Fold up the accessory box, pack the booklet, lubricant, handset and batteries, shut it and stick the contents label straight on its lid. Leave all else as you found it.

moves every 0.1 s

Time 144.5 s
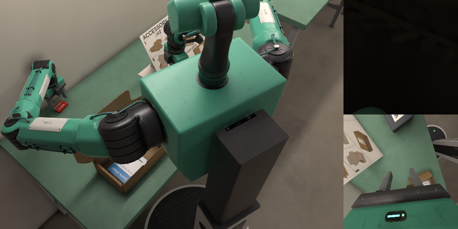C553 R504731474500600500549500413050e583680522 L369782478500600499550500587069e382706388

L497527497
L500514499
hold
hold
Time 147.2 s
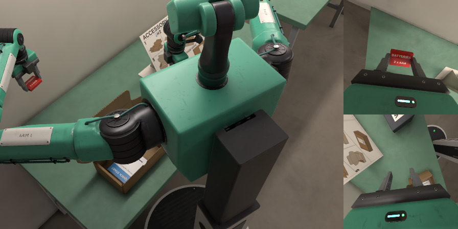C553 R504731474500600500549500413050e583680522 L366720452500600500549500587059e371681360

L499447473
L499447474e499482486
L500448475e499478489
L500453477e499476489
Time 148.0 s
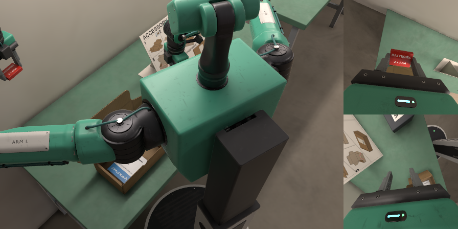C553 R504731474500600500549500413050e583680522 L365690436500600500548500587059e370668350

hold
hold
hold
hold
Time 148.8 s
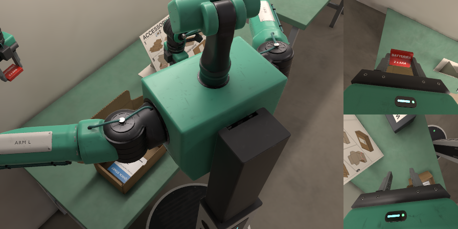C553 R505730476500600500551500414050e584680526 L366691435501600500546500589059e375668350

L505497502 B508457529
B509449534
B511442538
B513437542
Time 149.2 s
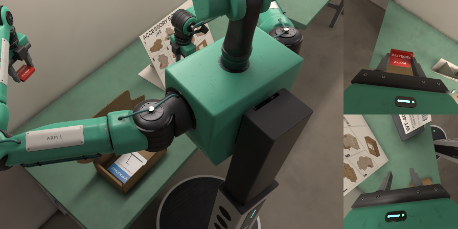C553 R512731488500600500559500419050e585680545 L378690434500600500538500593059e394668349

B513435544
B513437543
B512439542
B511442539
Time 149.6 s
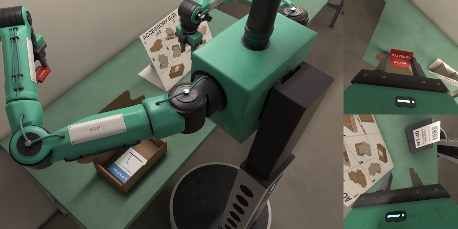C553 R518731504500600500569500428050e582680569 L392690433500600500525500597059e419668350

B510449534
B509457529
B506467522
B503478514
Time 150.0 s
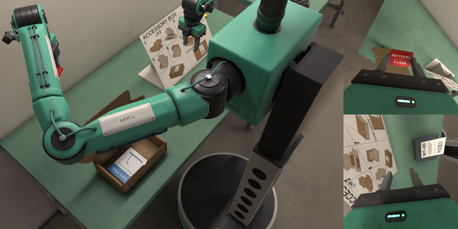C553 R521731516500600500575500434050e579680586 L402690434500600499517501599059e436668353

B502489507
hold
hold
hold
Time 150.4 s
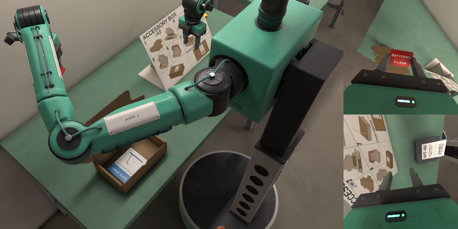C553 R521731516500600500576500435050e579680588 L403690433500600500515500599059e438668354

hold
hold
hold
hold
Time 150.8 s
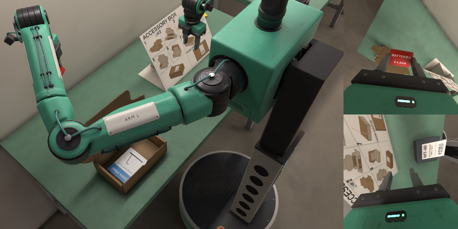C553 R521731517500600500576500435050e579680588 L403690433500600500515500599059e438668354

hold
hold
hold
R502502500 L502501501
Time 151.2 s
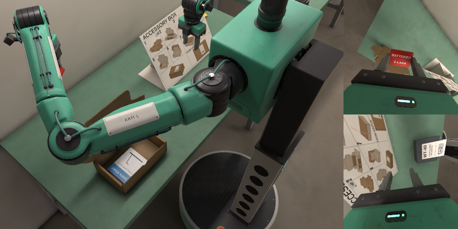C553 R521731516500600500576500435050e579680588 L403690433500600500515500599059e438668354

R502508500e500509500 L502507500e499509503
R502515500e500516500 L502514500e499517503
R501520500e500521500 L502520500e499521502
R501524501e501523500 L501524500e499521501
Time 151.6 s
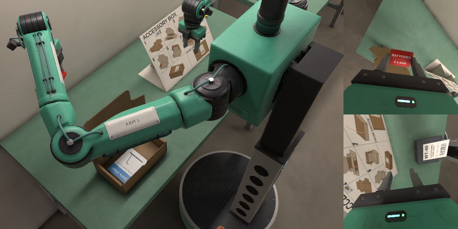C553 R521736516500600500576500435050e579686588 L403695433500600500515500599059e438674354

R502525500e501524500 L502524500e499522501
R502522500e500522500 L502520500e499521502
R502519500e500521500 L502518500e499521503
R502519500e500522500 L502519500e499522503
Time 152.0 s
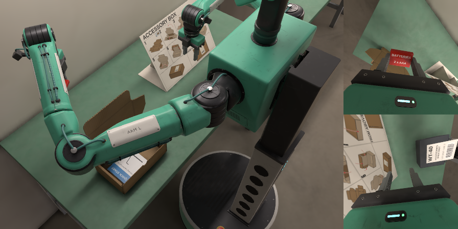C553 R521747517500600500576500435050e579695588 L403707433500600500515500599059e438684354

R501521500e500522500 L502520500e499523503
R501521500e500521500 L502520500e499521503
R501519500e500521500 L502519500e499520503
R502518500e500520500 L502517500e499519503
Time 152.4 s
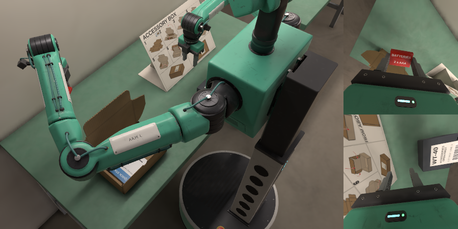C553 R521756517500600500576500435050e579705588 L403716433500600500515500599059e438693354

R502520500e500521500 L502519500e499521503
R502521500e500521500 L501520500e499522503
R501517500e500519500 L501516500e498521503
R501510500e499514500 L502510501e497516504
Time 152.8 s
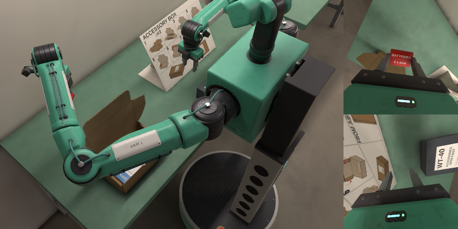C553 R521765516500600500576500435050e579713588 L403724433500600500515500599059e438702354

L502503501
hold
hold
hold
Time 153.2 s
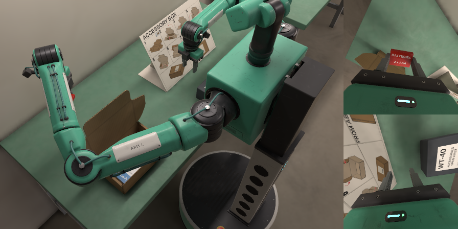C553 R521765516500600500576500435050e579715588 L403725433500600500515500599059e438703354

hold
R518496520500495500512
R536491539500489500516
R545488548500487500500
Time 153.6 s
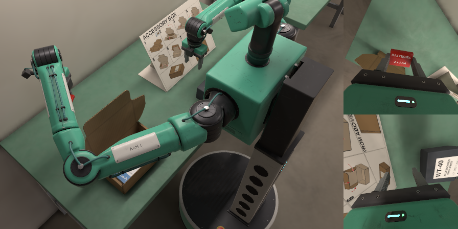C553 R525764522500600500579500439065e592713591 L402726433500600500515500599059e438703354

R543488548500487500500
R540488549500487500500 L501499499
R537488549500487500500
R536488550500487499500
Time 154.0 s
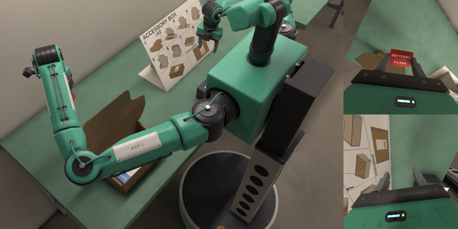C553 R545759546499600500591501458066e626709591 L403725433500600500515500599059e438703354

R534488551500487499500
R532488553500487499500
R529489555501487500500
R526491557501487500500
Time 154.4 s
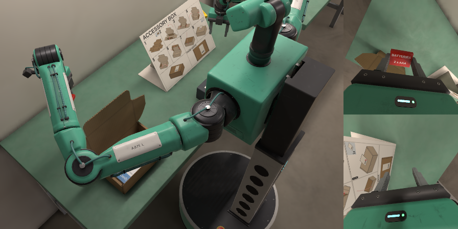C553 R559754568500600499597500476066e650706584 L403725433500600500515500599059e438703354

R523493557501487500500
R518495558500487499500
R514497560501487499500
R508500561501487500500
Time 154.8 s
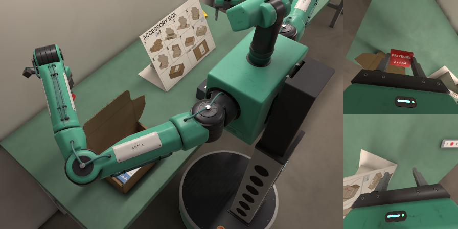C553 R567752591500600499600500493066e659705579 L403725433500600500515500599059e438703354

R503504561501487500500e489500507
R496509560501487500500e480501512
R490514559501487500500e472501515
R484518557501487500500e465505516
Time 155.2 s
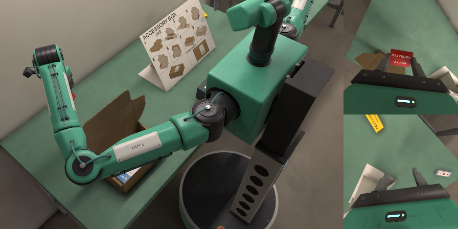C553 R567755620500600499599500515066e652705583 L403725433500600500515500599059e438704354

R479521554501487500500
R474526550501487500500
R470529546502487500500
R467530542502487500500
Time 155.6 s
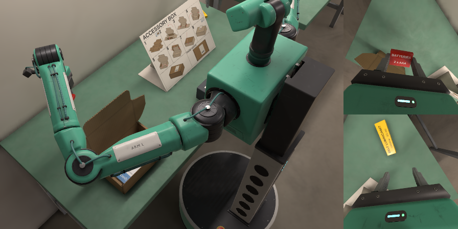C553 R557766643500600499594501533066e633709590 L403725434500600500515500599059e438704354

R468529536501488500500
R478519522501492500500
R490508507
hold
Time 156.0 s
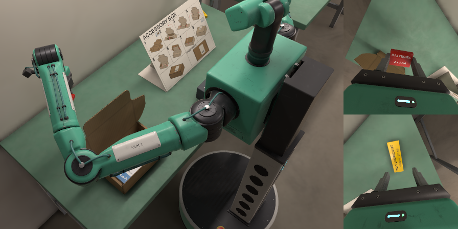C553 R549775654500600498590500544066e618712592 L403725434500600500515500599059e438704354

hold
hold
hold
hold
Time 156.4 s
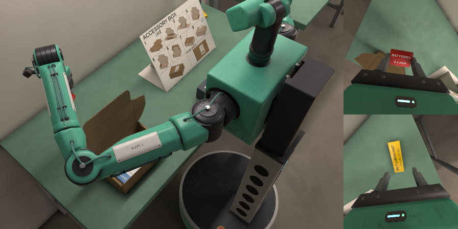C553 R548775654500600500590500544066e618713592 L403725433500600500515500599059e438704354

hold
hold
R500498498
hold
hold
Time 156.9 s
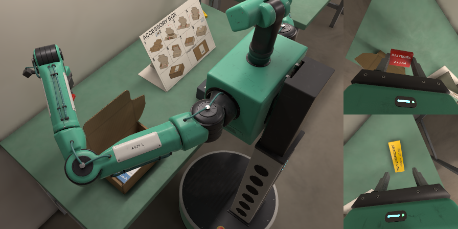C553 R548775653500600500590500544066e618712592 L403725433500600500515500599059e438704354

hold
R494518506500501500500
R488536512500502500490
R490539510
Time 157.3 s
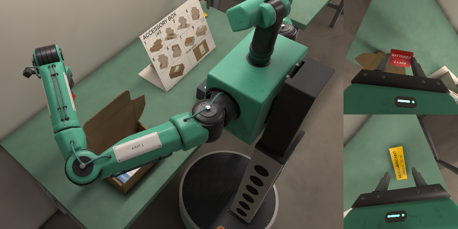C553 R545785657500600499590500543056e612716592 L403725433500600500515500599059e438704354

R496529504
R501515500
R501503499
hold
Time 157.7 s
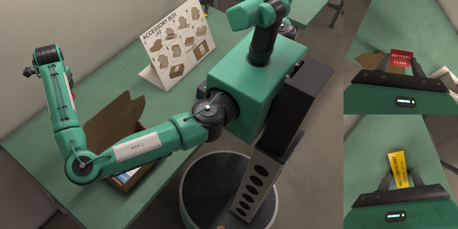C553 R545790657500600499590500543056e609719592 L403725433500600500515500599059e438704354

R500499499501500500484
hold
hold
hold
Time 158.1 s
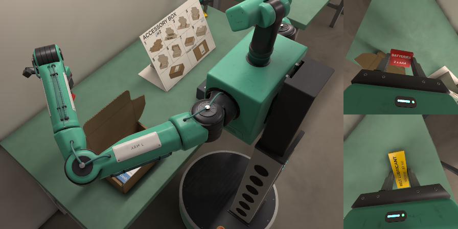C553 R544791657500600500590500543040e609719592 L403725433500600500515500599059e438704354

R501499499500500500484
hold
hold
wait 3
R501477499 L493490506
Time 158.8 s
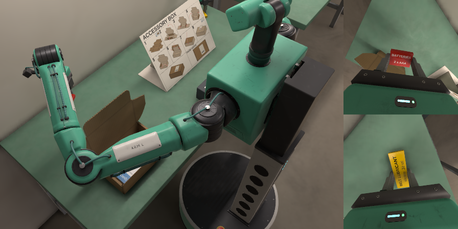C553 R544790657501600500590499543035e609719592 L403725434500600500515500599059e438704354

R502455498 L486480514
R504447492 L483476516e492471523
R509451484 L484477515e496463517
R516453472 L491483508
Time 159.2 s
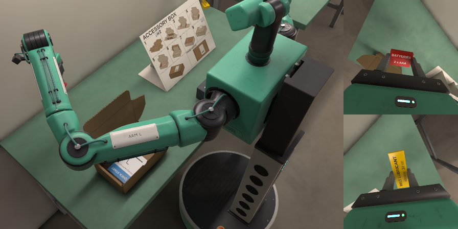C553 R547769653500600501590499543035e616711593 L396716441500600500515500599059e435694362

R521458463
R522461456
R523464452 L500500498
R522467451
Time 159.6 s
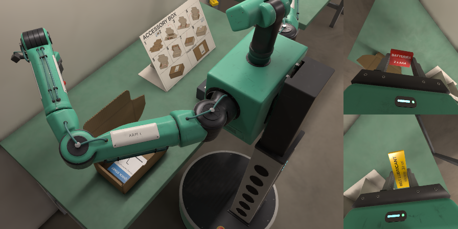C553 R556752634500600501590499543035e635706589 L395715441500600500515500599059e435693363

R520468451
R516469449
R511469446
R504472445e512492495 Le499500503
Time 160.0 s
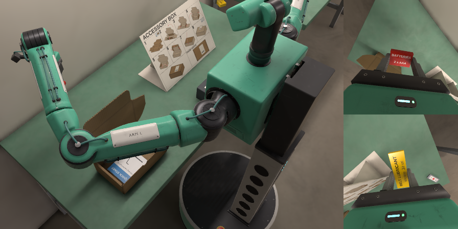C553 R561739612500600501590499543035e647703585 L395715441500600500515500599059e435693363

R497475443
R489480443
R482485443
R477490443
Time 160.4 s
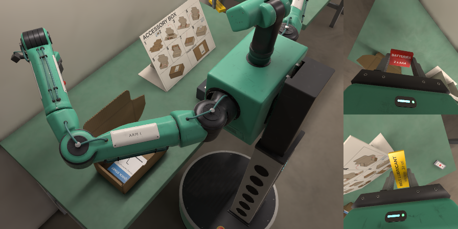C553 R556732588500600501590499543035e646701586 L395715441500600500515500599059e435693364

R473494444
R469499445e460493512
R467502447
R466504447
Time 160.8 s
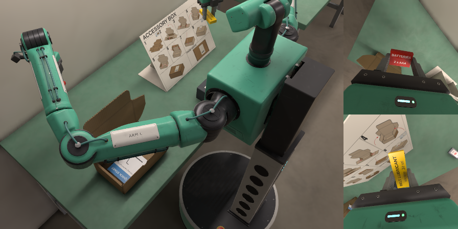C553 R542732565501600501590499543035e630699590 L395715441500600500515500599059e435693364

R466506449
R465508449
R464509450
R464510450e438497498
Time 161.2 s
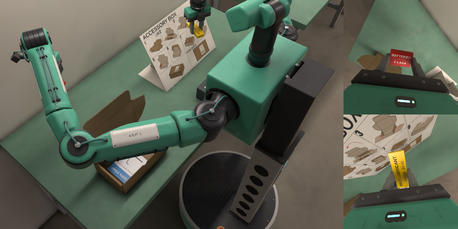C553 R526736544501600500590499543035e606698593 L395715441500600500515500599059e435693364

R465510451
R466510452
R469511456
R480507472
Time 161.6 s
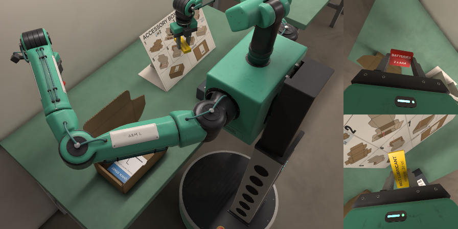C553 R512740525501600500590499543035e579697589 L395716440500600500515500599059e435693363

R493502489
hold
R502499501
hold
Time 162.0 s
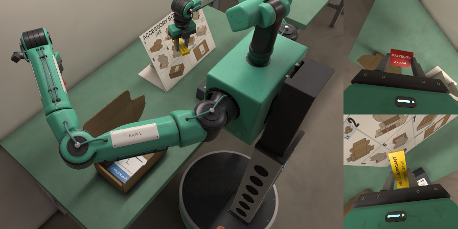C553 R511740524500600500590500543035e576698588 L395715441500600500515500599059e435693363

hold
hold
hold
R503499501
